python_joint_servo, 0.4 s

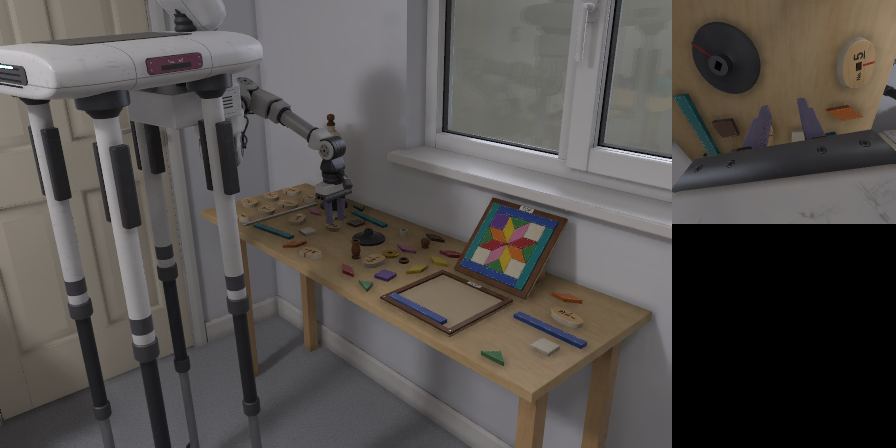R joints -45 105 107 135 91 67 7, 561 -108 78, 1 0 -100, -100 9 -1, 38. Torso joints 617. Base. Camera -738 -1277 741, 69 62 -36, 66 -75 -4
arm.servo_j([-0.780, 1.836, 1.875, 2.351, 1.595, 1.167, 0.123])
arm.gripper.move(0.038)
torso.move(0.617)
base.move(0.000, 0.000, 0.000)

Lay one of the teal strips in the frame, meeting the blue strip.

arm.servo_j([-1.226, 1.909, 1.918, 2.491, 1.634, 1.097, 0.409])
